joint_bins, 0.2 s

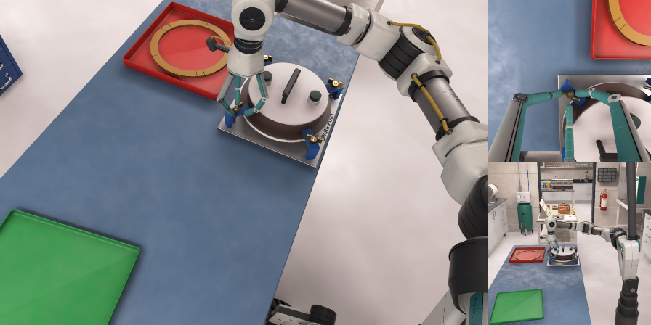R joints 80 65 -59 87 -98 105 -41, 558 -402 82, 0 0 -100, -51 -86 0, 30, tips 0 -22 200, 18 10 200, -19 10 200. Torso joints 257. Base. Camera 391 167 794, 11 -51 -85, -92 -38 10

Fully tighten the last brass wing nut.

126 126 131 130 126 130 208 42 128 128 128 128 128 128 128 128 128 128 128 128 128
